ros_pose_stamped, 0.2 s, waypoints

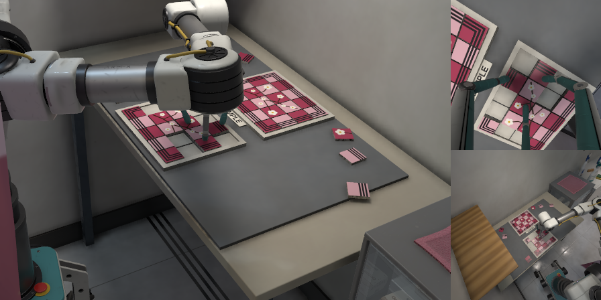R 533 -24 40, 0 -1 -100, -98 -21 0, 83, tips 0 -49 200, 41 24 199, -41 23 199. Base. Camera 88 -1282 922, 30 76 -58, 94 -33 6
pose: {position: {x: 0.5331, y: -0.0238, z: 0.0404}, orientation: {x: 0.777, y: -0.629, z: 0.002, w: 0.002}}
gripper: {position: 0.0828}
thumb: {thumb_x: 0.0000, thumb_y: -0.0485, thumb_z: 0.1997}
index: {index_x: 0.0412, index_y: 0.0238, index_z: 0.1994}
middle: {middle_x: -0.0411, middle_y: 0.0234, middle_z: 0.1995}
base: {forward: 0.0000, left: 0.0000, turn_left: 0.000}

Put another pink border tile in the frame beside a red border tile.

pose: {position: {x: 0.5641, y: -0.0409, z: 0.0563}, orientation: {x: 0.777, y: -0.629, z: 0.014, w: -0.016}}
gripper: {position: 0.0883}
thumb: {thumb_x: 0.0000, thumb_y: -0.0499, thumb_z: 0.1998}
index: {index_x: 0.0430, index_y: 0.0248, index_z: 0.1993}
middle: {middle_x: -0.0429, middle_y: 0.0244, middle_z: 0.1994}
base: {forward: 0.0000, left: -0.0001, turn_left: 0.000}
